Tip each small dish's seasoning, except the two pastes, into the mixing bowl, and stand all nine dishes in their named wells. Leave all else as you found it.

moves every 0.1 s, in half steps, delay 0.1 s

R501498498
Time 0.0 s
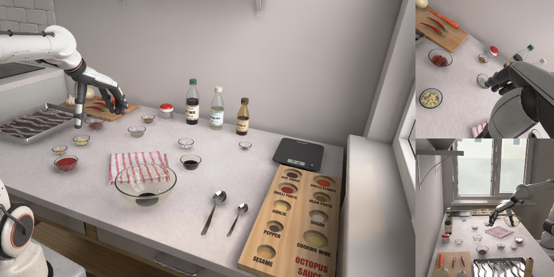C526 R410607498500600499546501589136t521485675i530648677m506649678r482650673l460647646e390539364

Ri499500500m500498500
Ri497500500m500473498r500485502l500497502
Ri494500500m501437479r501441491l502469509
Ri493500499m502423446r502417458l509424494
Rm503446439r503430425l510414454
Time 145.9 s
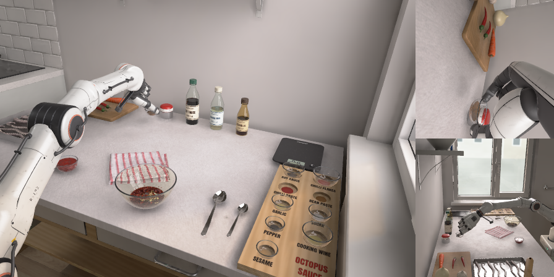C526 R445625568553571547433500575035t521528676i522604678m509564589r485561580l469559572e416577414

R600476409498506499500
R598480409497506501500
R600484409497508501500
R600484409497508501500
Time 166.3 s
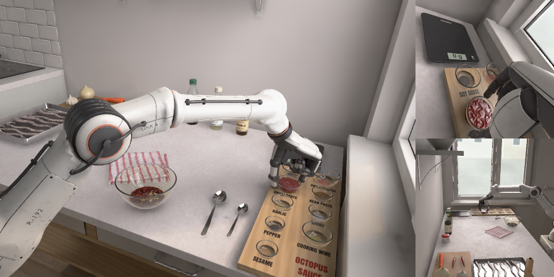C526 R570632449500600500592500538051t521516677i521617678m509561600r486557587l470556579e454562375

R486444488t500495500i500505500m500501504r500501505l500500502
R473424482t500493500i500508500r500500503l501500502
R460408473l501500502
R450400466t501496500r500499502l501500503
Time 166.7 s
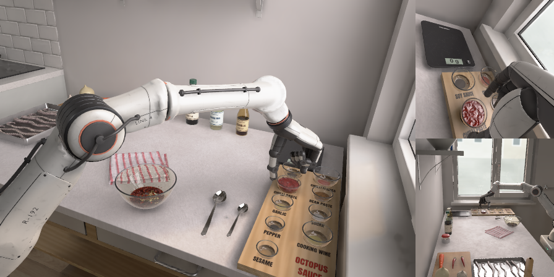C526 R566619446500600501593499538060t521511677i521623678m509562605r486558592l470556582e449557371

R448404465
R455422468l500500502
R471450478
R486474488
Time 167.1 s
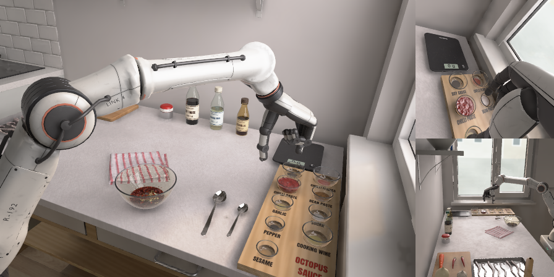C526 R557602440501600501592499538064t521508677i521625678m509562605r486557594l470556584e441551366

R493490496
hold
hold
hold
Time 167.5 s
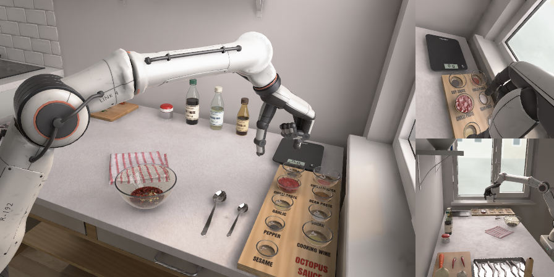C526 R555599439500600500592500538064t522508677i521625678m509562605r486557594l470556585e440550366

R499498497
hold
R500498496
hold
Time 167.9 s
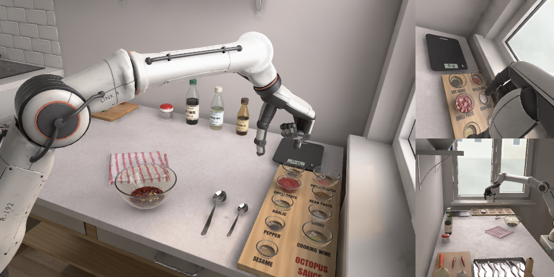C526 R555599439500600500592500538064t522508677i521625678m509562605r486557594l470556585e440550366

hold
hold
hold
hold
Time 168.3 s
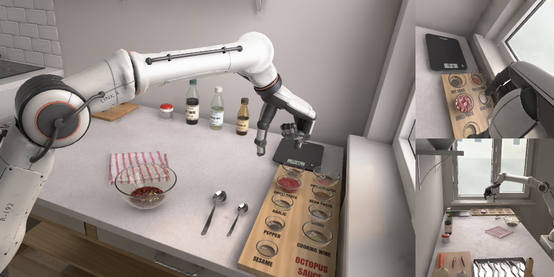C526 R556599439500600500592500538064t522508677i521625678m509562605r486557594l470556585e440550366

hold
hold
hold
hold
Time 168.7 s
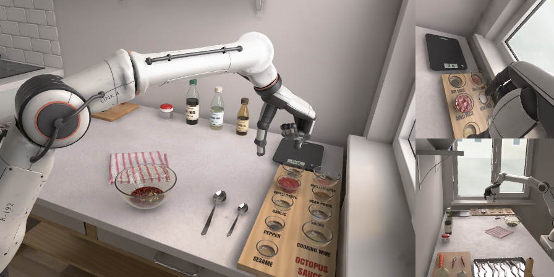C526 R556599439500600500592500538064t522508677i521625678m509562605r486557594l470556585e440550366

hold
hold
hold
hold
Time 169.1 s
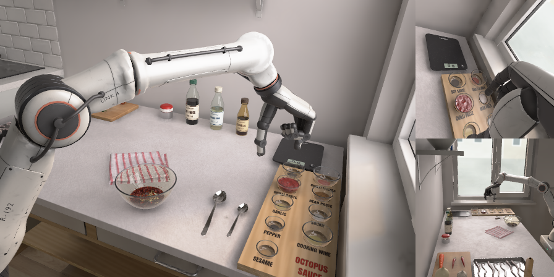C526 R556599439500600500592500538064t522508677i521625678m509562605r486557594l470556585e440550366

hold
hold
hold
hold
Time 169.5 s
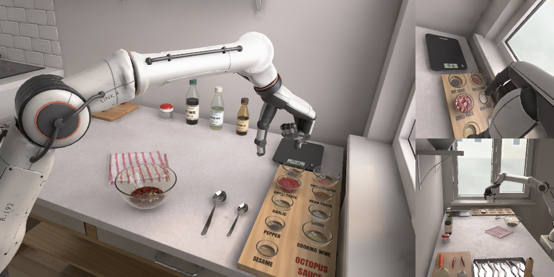C526 R556599439500600500592500538064t522508677i521625678m509562605r486557594l470556585e440550366

done
